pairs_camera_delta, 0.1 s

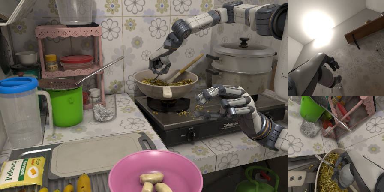R 69 -92 1084, 12 87 49, -88 -14 46, 0, tips 18 37 106, 20 52 108, 7 45 64, -10 42 57, -22 41 52. L 122 22 525, -98 10 -19, -3 82 58, 21, tips 15 -29 124, 23 -64 125, 6 -65 125, -10 -40 66, -21 -40 59. Camera 455, 0 -94 -35

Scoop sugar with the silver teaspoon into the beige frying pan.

R: position x=+0 y=-2 z=-2 rotation rx=-3.5 ry=-0.3 rz=+0.9 thumb thumb_x=+1 thumb_y=+4 thumb_z=-2 index index_x=+1 index_y=-4 index_z=-3 middle middle_x=+0 middle_y=+0 middle_z=+0 ring ring_x=+0 ring_y=+0 ring_z=+0 little little_x=+1 little_y=-1 little_z=+1 | L: position x=+0 y=+0 z=+0 thumb thumb_x=+0 thumb_y=+0 thumb_z=+0 index index_x=+0 index_y=-1 index_z=+0 middle middle_x=+0 middle_y=-1 middle_z=+0 ring ring_x=+0 ring_y=-1 ring_z=+0 little little_x=+0 little_y=+0 little_z=-1
